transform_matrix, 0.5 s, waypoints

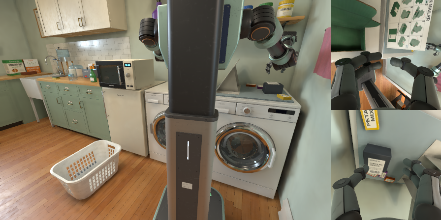R 643 -512 1048, 32 2 -95, -17 99 -3, 76, tips 0 -48 146, 12 46 147, -12 46 147. L 687 151 1179, 19 -61 -77, -12 -79 60, 16, tips 0 17 130, 12 -16 130, -12 -16 131. Base. Camera -699 -77 1195, 89 28 -35, 29 -96 -3
right matrix: -0.934 -0.167 0.316 0.643 -0.168 0.985 0.023 -0.512 -0.315 -0.031 -0.949 1.048; gripper: 0.076; thumb: 0.000 -0.048 0.146; index: 0.012 0.046 0.147; middle: -0.012 0.046 0.147
left matrix: 0.974 -0.121 0.192 0.687 0.022 -0.792 -0.610 0.151 0.226 0.599 -0.768 1.179; gripper: 0.016; thumb: 0.000 0.017 0.130; index: 0.012 -0.016 0.130; middle: -0.012 -0.016 0.131
base: 0.000 0.000 0.000

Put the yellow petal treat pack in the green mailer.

right matrix: -0.964 -0.169 0.204 0.576 -0.165 0.986 0.036 -0.578 -0.207 0.001 -0.978 0.954; gripper: 0.077; middle: -0.012 0.047 0.147
left matrix: 0.974 -0.121 0.193 0.687 0.022 -0.792 -0.610 0.150 0.227 0.599 -0.768 1.179
